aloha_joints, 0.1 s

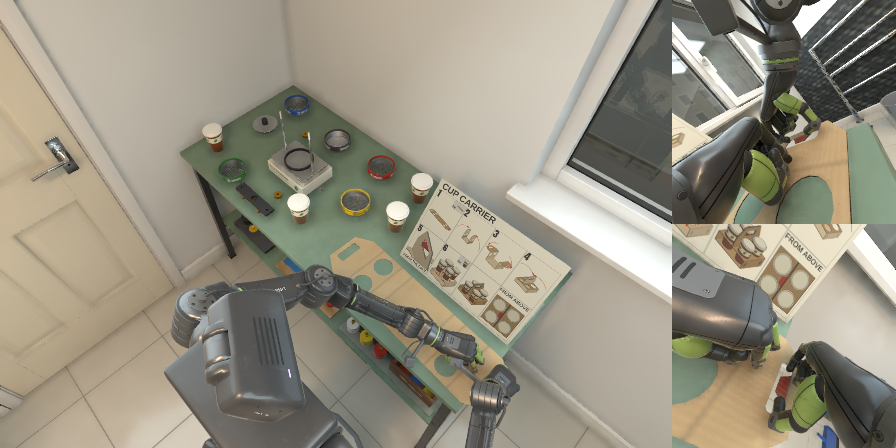R joints 20 39 -28 97 24 -65 33, 517 -286 2, 0 0 -100, 100 -6 0, 25, tips 17 19 107, 16 74 107, 6 44 74, -10 40 66, -21 39 59. L joints 61 -6 -106 44 33 15 40, 523 -226 9, 21 -54 -81, -30 76 -58, 0, tips 21 -44 80, 17 -51 125, 7 -44 75, -10 -40 66, -22 -38 60. Torso joints 433. Base. Camera -12 -273 1266, 40 43 -81, 71 -70 -3
[1.065, -0.102, -1.857, 0.771, 0.581, 0.268, 0.695, 0.00, 0.021, -0.044, 0.080, 0.017, -0.051, 0.125, 0.007, -0.044, 0.075, -0.010, -0.040, 0.066, -0.022, -0.038, 0.060, 0.348, 0.677, -0.489, 1.692, 0.415, -1.127, 0.580, 0.26, 0.017, 0.019, 0.107, 0.016, 0.074, 0.107, 0.006, 0.044, 0.074, -0.010, 0.040, 0.066, -0.021, 0.039, 0.059, 0.433, 0.000, 0.000, 0.000]

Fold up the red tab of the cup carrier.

[1.057, -0.117, -1.875, 0.739, 0.578, 0.273, 0.704, 0.00, 0.021, -0.044, 0.081, 0.018, -0.044, 0.123, 0.007, -0.044, 0.074, -0.010, -0.040, 0.067, -0.022, -0.038, 0.060, 0.339, 0.678, -0.488, 1.691, 0.413, -1.119, 0.582, 0.26, 0.017, 0.019, 0.107, 0.016, 0.075, 0.108, 0.006, 0.044, 0.074, -0.010, 0.040, 0.066, -0.022, 0.040, 0.059, 0.432, 0.000, 0.000, 0.000]
